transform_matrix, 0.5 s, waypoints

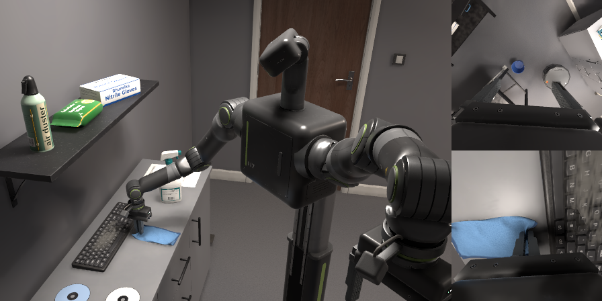R 355 -547 814, -1 2 -100, 63 -78 -2, 6. L 471 642 1478, 0 0 -100, 0 -100 0, 110. Camera 872 831 1920, -51 -73 -45, -82 57 2
right matrix: 0.780 0.626 -0.011 0.355 0.626 -0.779 0.017 -0.547 0.002 -0.020 -1.000 0.814; gripper: 0.006
left matrix: 1.000 -0.002 -0.002 0.471 -0.002 -1.000 -0.001 0.642 -0.002 0.001 -1.000 1.478; gripper: 0.110

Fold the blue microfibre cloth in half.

right matrix: 0.779 0.621 0.087 0.343 0.627 -0.773 -0.102 -0.536 0.004 0.134 -0.991 0.842; gripper: 0.007
left matrix: 1.000 -0.002 -0.001 0.471 -0.002 -1.000 0.000 0.641 -0.001 0.000 -1.000 1.479
